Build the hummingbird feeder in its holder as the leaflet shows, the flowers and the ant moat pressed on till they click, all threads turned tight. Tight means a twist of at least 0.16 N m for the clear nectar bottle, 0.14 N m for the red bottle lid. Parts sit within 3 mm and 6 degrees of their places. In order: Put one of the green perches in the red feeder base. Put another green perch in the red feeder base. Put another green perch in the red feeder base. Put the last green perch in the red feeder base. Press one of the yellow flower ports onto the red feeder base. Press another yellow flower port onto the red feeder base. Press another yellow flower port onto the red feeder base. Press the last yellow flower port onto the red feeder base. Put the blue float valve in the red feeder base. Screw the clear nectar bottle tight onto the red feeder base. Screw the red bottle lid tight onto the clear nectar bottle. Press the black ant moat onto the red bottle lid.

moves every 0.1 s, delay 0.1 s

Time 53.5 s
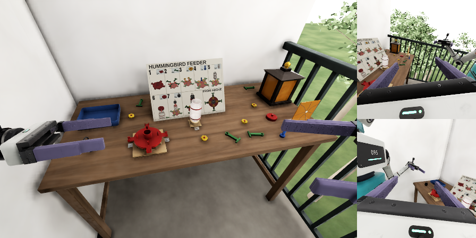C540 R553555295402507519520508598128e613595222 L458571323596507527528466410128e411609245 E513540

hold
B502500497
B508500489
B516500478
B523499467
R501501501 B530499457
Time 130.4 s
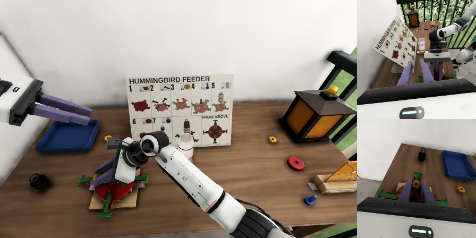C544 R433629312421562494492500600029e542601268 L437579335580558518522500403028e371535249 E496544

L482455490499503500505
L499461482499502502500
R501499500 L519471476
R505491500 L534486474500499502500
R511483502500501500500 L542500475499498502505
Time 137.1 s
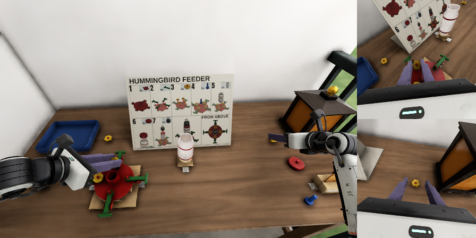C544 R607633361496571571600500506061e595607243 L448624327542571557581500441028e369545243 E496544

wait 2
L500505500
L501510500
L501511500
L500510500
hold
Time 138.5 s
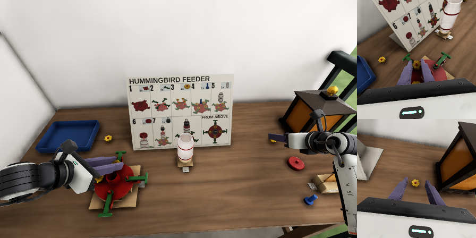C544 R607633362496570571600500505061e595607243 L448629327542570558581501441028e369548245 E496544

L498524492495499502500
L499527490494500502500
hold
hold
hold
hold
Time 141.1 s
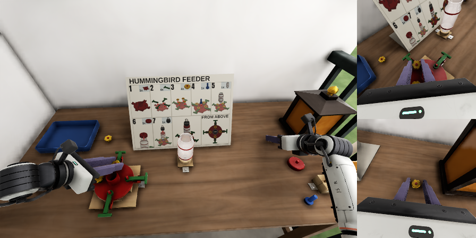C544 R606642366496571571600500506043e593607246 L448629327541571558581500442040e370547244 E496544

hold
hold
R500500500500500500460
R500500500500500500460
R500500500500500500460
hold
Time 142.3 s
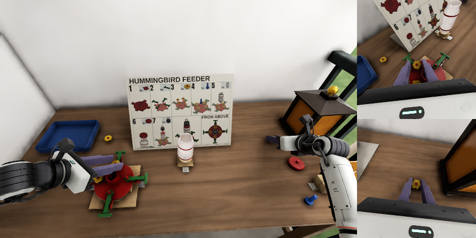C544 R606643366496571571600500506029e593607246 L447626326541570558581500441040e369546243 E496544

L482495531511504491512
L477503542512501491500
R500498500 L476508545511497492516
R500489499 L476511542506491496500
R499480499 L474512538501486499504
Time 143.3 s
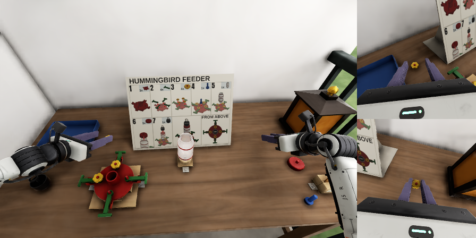C544 R592632358487571570598499519029e594608241 L424632361527556578594500467060e374564246 E496544

R451495472500485500500 L497501504499497500503
R450495472499486500500
R451495472499486501500
R450495473500486501500
R450496474500485500500e494502491
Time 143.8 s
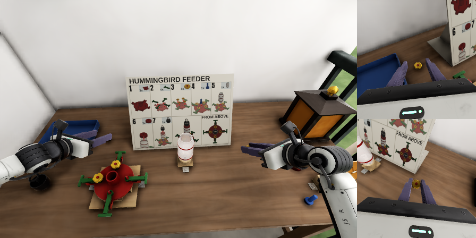C544 R565629342469571563589500545029e593609231 L422632363524557579596500472063e376566246 E496544

R450495476500485500500
R449495478499486501500
R448495479499486501500
R448495481500485500500e490504508
R447494482500485500500e487504512
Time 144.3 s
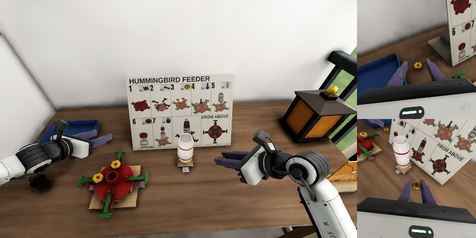C544 R536626329453571552574500567029e590610229 L422632363524557579596500472063e376567246 E496544

R447494484500485501500e486504516
R447495486500485501500e484503519
R446495488500486501500e481503522
R446494489500486500500e478502525
R446494491500486500500e476500526
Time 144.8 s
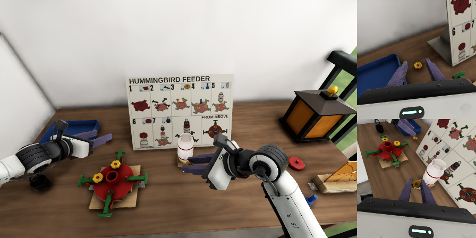C544 R506623321440571537552500585029e581612238 L422632363524557579596500472063e376566246 E496544

R446495492499486500500e474498527
R446494492500486501500e472496527
R447494493500486501500e470495526
R447494493500486500500e469492525
R448496493500486500500e469490524
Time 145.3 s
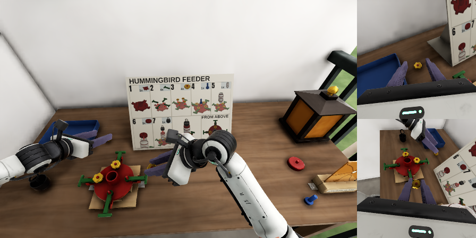C544 R476620317432571519527500596029e565611253 L422632363524557579596500472063e376567246 E496544

R451499493500487501500e470490520
R466507495500491501500
R484517498500496501500
R496515500
R501506500500500500500
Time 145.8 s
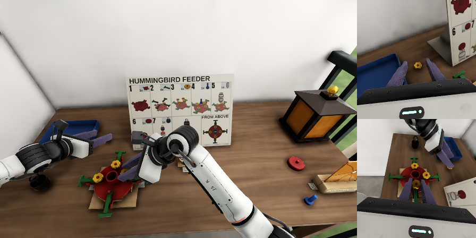C544 R457624314430571507510500599029e553607262 L422632363524557579596500472063e376566246 E496544

R501501500
hold
hold
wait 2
R500505500
R500509500
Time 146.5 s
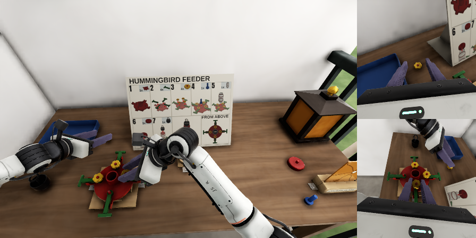C544 R457625314430571507510500599029e554608261 L422632363524557579596500472063e376566246 E496544

R500511500
R500510500
R500507500
hold
L500501500
hold
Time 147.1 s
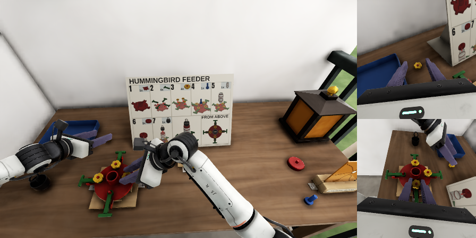C544 R457629314429570507510500599029e554608260 L422632363524557579596500472063e376567247 E496544

L500500500
hold
R500503500
R500506500500500499500
R499511500500500498500
R499515500500500497500
R499520499499500496500
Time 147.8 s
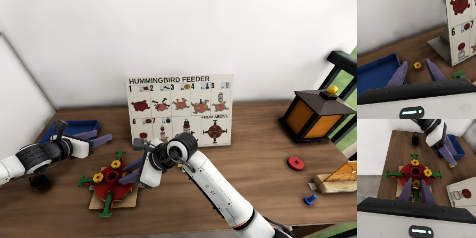C544 R456629314429570508510499599029e554608260 L422632363524557579596500472063e375567247 E496544

R499523499e495501496
R499527499499500495500
hold
R499526498498500495500
hold
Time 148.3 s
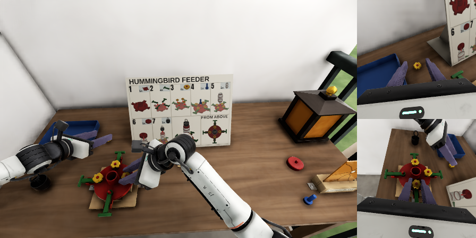C544 R456630315430571509510498599029e553608260 L422632363524556579596500472063e375567247 E496544

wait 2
R500518498498500497500
R501513499498500498500
R501507499498500499500
R502501499498500500500
R502497499
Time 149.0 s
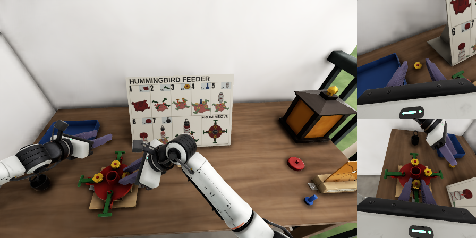C544 R456630314430571508511499599029e554609259 L422632363524557579596500472063e376567247 E496544

R501494499
hold
hold
R500498500
hold
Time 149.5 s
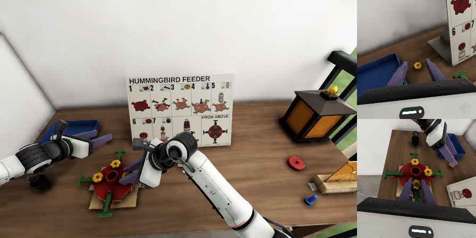C544 R457629314430571507510500599029e554608260 L422632362524557579596500472063e376567246 E496544

hold
hold
hold
R500502500 L502506503500500500493
R500504500500500500511 L503511507500500500484
R500504500 L504516510
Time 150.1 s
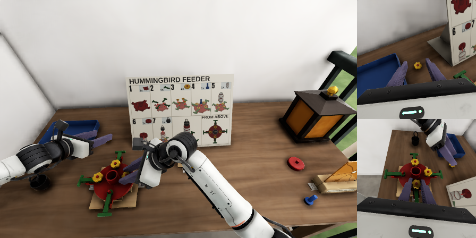C544 R457629314430571507510500599029e554608260 L423633363524557579596500472063e376567247 E496544

L504518510500500501490e512516508
L503517508e511516505
R500500500500500501500 L502513506e508512503
L501507503
R502499500 L500502500500500500460
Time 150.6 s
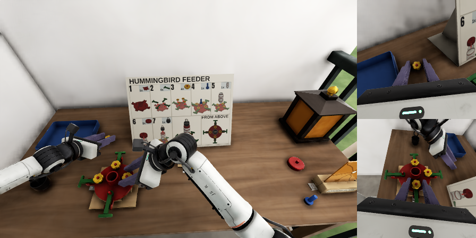C544 R457630314430571507510500599040e554608259 L424642368524557579596500471043e382574251 E496544

R506490499 L500500500500500500460
R513482499500501500500e504500500 L500500500500500500490
R528483502500506500500e514504491 L500500500500500500490
R543490505500512501503e525508482 L500500500500500500490
R551496507500515501500e531510476
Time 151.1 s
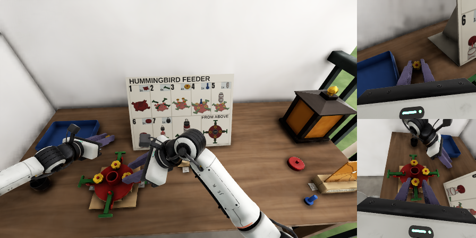C544 R464624314430571510515500599040e558609258 L424642368523557579596500471029e382575251 E496544

R553500507500515501500e531508473
R554502508501516501500e530506470
R555502508501516501503e529504469 L500498500
R555502506500516501500e527501469 L500488499
R554502504500516501500e525499467 L501477497
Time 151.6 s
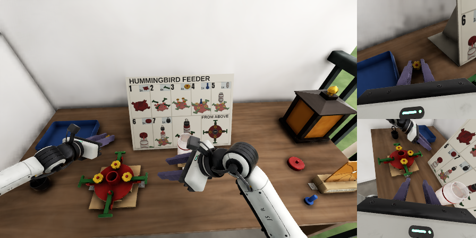C544 R493623318434568532543500590044e575613242 L424642368524557579596500471029e382574251 E496544

R554501502501516501500e523497465 L506472484500503500500
R555501501501516500500e521495464 L512470469500505500500
R555502498501515500500e518492463 L516473459500506499500
R555502496500515500503e516490461 L518477455500507499500
R554502494500515501500e513489460 L519481453500508500500
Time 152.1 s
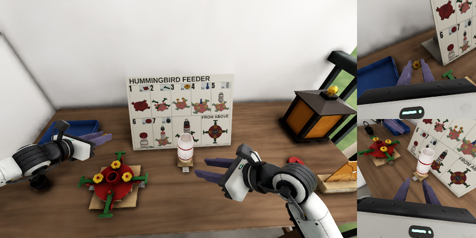C544 R524624319446567551568500573044e588611222 L429627356528557577594500466029e374566242 E496544

R554502492501515500504 L520483451500508500500
R554502490501514500500 L520487450500508499500
R552501490501513500500 L519490452500508499500
R540501492501511500500 L516494463500506500500
R526501494501508500500 L511498475500504500500
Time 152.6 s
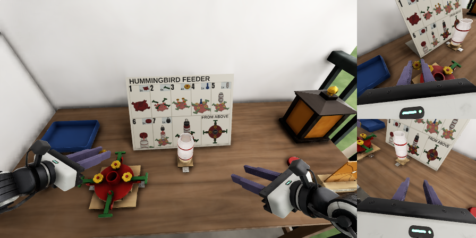C544 R554624314461566564585500552048e594603201 L439619329539556573588500453029e367554227 E496544

R520501495500505500500 L508500480500504500500
R520501494500505500500 L507500480500503500500e500498488
R520501494500505500500 L508500481499503500500e500502486
R519501494500505500500 L507501481499503500500e500502485
R520501494500505500500 L507501482500503499500e502504485
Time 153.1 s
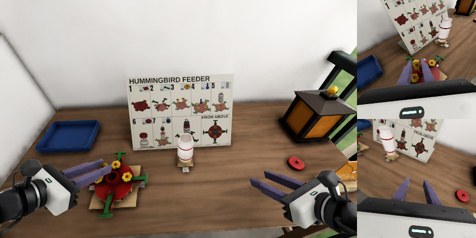C544 R567625311468565569591500542048e594598191 L445618317543557570585500447029e366551220 E496544

R520501494500505499500 L507502482500503499500e501503485
R519500494501505500500 L506502482500502500500e501503484
R519500494501505500500 L507502482500502500500e502503485
R525501492500507500503 L505506484500502500500e503506486
R539501488501510500500 L503515489e505515486
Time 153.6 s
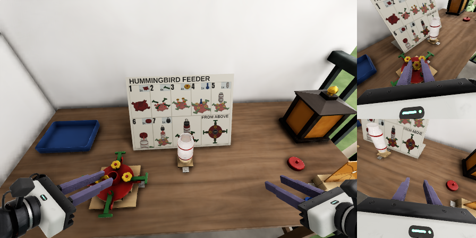C544 R578625307475564572594500533048e592594185 L448619307547557568582500443029e367553212 E496544

R549501484501512500500 L502518494500501500500e506518490
R553501483501513500500 L502510498
R549502484501512500500
R538501488501510500500
R526500492500507500500
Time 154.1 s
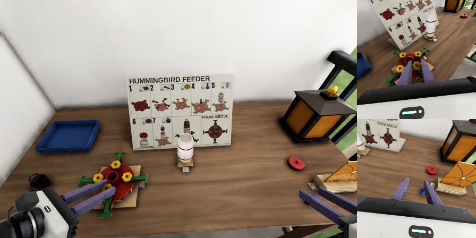C544 R604625299490563577599500512051e589587175 L450624304548556567581500441029e369559207 E496544

R512500496
R503501499500501499500
hold
hold
hold
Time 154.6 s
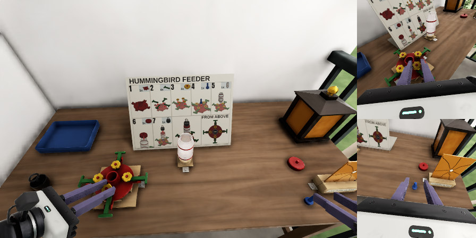C544 R611625297496563578600500505051e588587174 L450624303548557567581500441029e369559207 E496544

hold
L500505499
L501510499
L501511500
L500510500e505511495
L500506500
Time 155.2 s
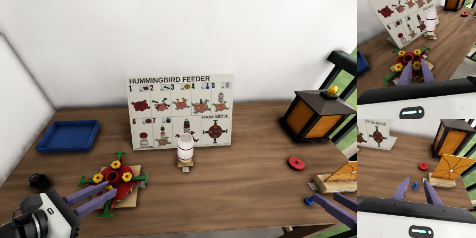C544 R611625297496563578600500505051e588587174 L450627303548556567581500441029e370562207 E496544

hold
hold
L499506500499500501500
L499509501
L498513501498500502500e503509500
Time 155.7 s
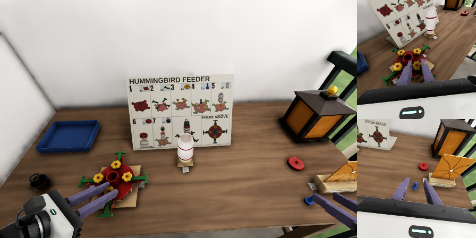C544 R611626297496563578600500505051e588587174 L450629304549556567581500441029e371564206 E496544

L498517501497500502500e504512500
L498520501496499502500e505513501
L498524501495499503500e505514502
hold
L497522501
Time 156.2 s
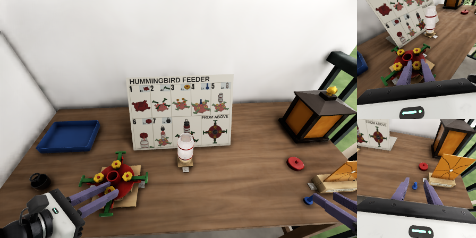C544 R611626297496563578600500505051e588587175 L450630305549557567580501440029e372566206 E496544

hold
hold
hold
L498512500497499501500e504508497
L498505499498499500500e504506492
L498499499499499500500e503503493
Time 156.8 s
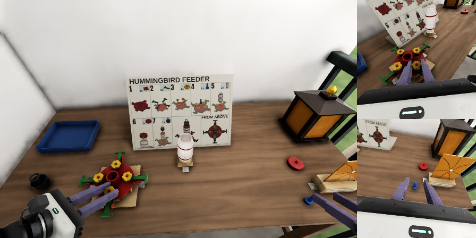C544 R611626297496563578600500505051e588587175 L450630304549557567580501441029e372567205 E496544

L499495499500499500500e501500494
L500494499e500498498
L501496500e500499499
R500500500 Le500499499
hold
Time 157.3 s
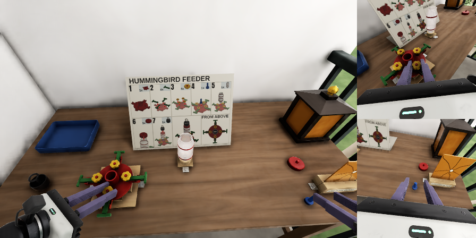C544 R611625297496563578600500505051e588587174 L450628304548557567581500442029e373567202 E496544

hold
hold
hold
R499510506500500500482 L500502500
R499519512500500500474 L500504500500500499511e503505497
R500521513 L500504500
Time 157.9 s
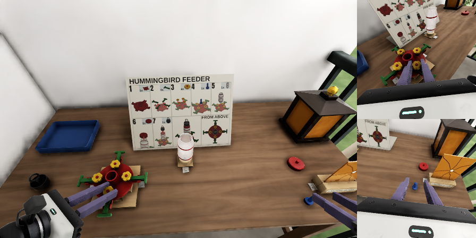C544 R610627298496563578600500506051e588588175 L450629304548557567581500441029e373568202 E496544

R500519509
R500512504
hold
R500500500
R500500500500500500475
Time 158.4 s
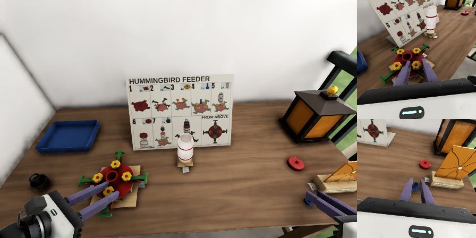C544 R610635302496563578600500506025e588592179 L450630304548556567581500441040e374569201 E496544

hold
hold
hold
L499498499
L496491496
L493484493e496484491
